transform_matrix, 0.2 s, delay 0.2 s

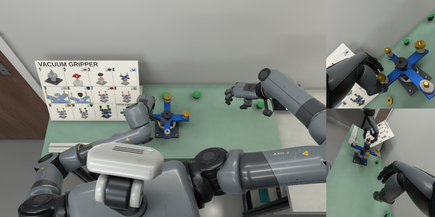R 358 -453 211, 1 0 -100, 71 71 0, 36, tips 17 21 123, 26 73 125, 6 73 125, -13 40 67. L 435 -115 153, -1 -1 -100, -93 37 1, 38, tips 17 -19 123, 26 -74 124, 6 -74 125, -13 -40 66. Camera -40 -46 1141, 43 -12 -89, -26 -97 0
right matrix: -0.707 0.707 0.011 0.358 0.707 0.707 -0.004 -0.453 -0.010 0.005 -1.000 0.211; gripper: 0.036; thumb: 0.017 0.021 0.123; index: 0.026 0.073 0.125; middle: 0.006 0.073 0.125; ring: -0.013 0.040 0.067
left matrix: -0.375 -0.927 -0.011 0.435 -0.927 0.375 -0.008 -0.115 0.011 0.007 -1.000 0.153; gripper: 0.038; thumb: 0.017 -0.019 0.123; index: 0.026 -0.074 0.124; middle: 0.006 -0.074 0.125; ring: -0.013 -0.040 0.066

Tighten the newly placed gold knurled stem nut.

right matrix: -0.706 0.708 0.010 0.358 0.708 0.706 -0.003 -0.453 -0.010 0.005 -1.000 0.211; index: 0.026 0.074 0.125; ring: -0.013 0.040 0.066
left matrix: -0.375 -0.927 -0.011 0.436 -0.927 0.375 -0.007 -0.116 0.010 0.008 -1.000 0.152; gripper: 0.025; thumb: 0.017 -0.026 0.123; index: 0.026 -0.067 0.124; middle: 0.006 -0.066 0.124
